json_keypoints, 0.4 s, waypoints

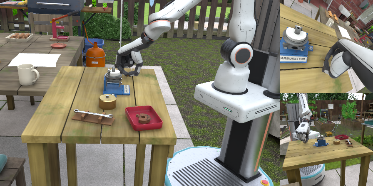R 477 -257 16, -2 2 -100, 51 -86 -3, 0, tips 25 56 155, 27 77 157, 9 63 91, -14 60 81, -31 59 74. Base. Camera 1139 784 477, -53 -75 -40, -83 55 6
{"arm": {"points": [479.4, -259.7, 136.3, 471.7, -248.3, 16.7, 482.0, -265.4, 16.0], "thumb": [24.6, 55.8, 154.5], "index": [26.8, 76.7, 156.6], "middle": [9.4, 63.1, 91.4], "ring": [-14.2, 60.1, 81.2], "little": [-30.8, 58.7, 73.9]}, "base": [0.0, 0.0, 0.000]}

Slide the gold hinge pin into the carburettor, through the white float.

{"arm": {"points": [587.4, -275.5, 194.8, 541.5, -237.1, 90.4, 554.2, -250.1, 81.9], "thumb": [25.4, 59.8, 152.8], "index": [27.4, 72.9, 154.8], "middle": [9.4, 63.2, 91.3], "ring": [-14.4, 60.4, 80.7], "little": [-30.3, 58.6, 74.0]}, "base": [0.0, -0.1, 0.000]}
